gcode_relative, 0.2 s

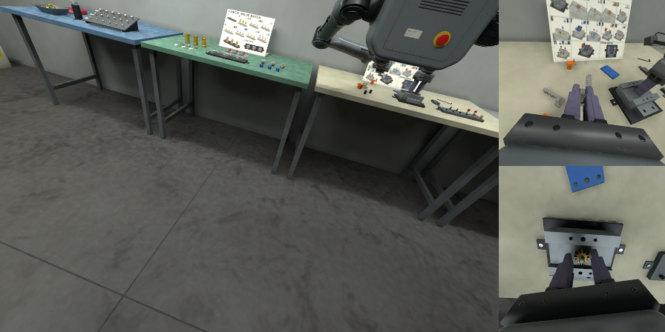R 560 -375 912, 0 -1 -100, 23 -97 1, 34. L 550 -121 994, 82 -39 -42, -43 -90 0, 12. Base. Camera -1075 378 1232, 77 11 -63, 26 -95 16

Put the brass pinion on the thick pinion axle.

T1 G91 G1 X0.4 Y-0.3 Z3.7
T2 G91 G1 X0.0 Y0.0 Z0.0 A0.0 B0.0 C0.0 S0.0
